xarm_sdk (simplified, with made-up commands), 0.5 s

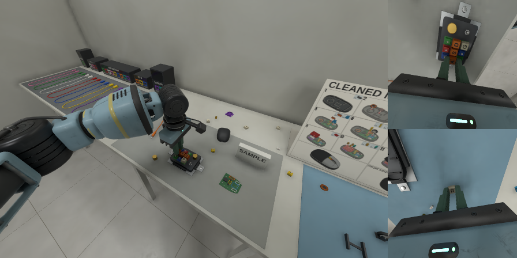R 150 -766 19, 1 0 -100, 91 -42 1, 15. L 542 58 50, 0 1 -100, -85 53 0, 16. Base. Head 0 43. Camera 215 0 458, 73 0 -68, 0 -100 0
right.set_servo_cartesian([150.0, -766.4, 18.9, 179.6, -0.2, 65.3])
right.set_gripper_position(117)
left.set_servo_cartesian([542.2, 58.4, 50.5, 179.9, 0.6, -121.8])
left.set_gripper_position(120)
base.move(0.0, 0.0, 0.0)
head.move(-0.1, 43.0)

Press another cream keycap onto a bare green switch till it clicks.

right.set_servo_cartesian([149.9, -766.6, 18.7, 179.7, -0.2, 65.2])
right.set_gripper_position(98)
left.set_servo_cartesian([542.1, 58.1, 44.7, 180.6, 0.5, -121.8])
left.set_gripper_position(100)
base.move(0.1, -0.1, 0.0)
head.move(0.0, 43.0)
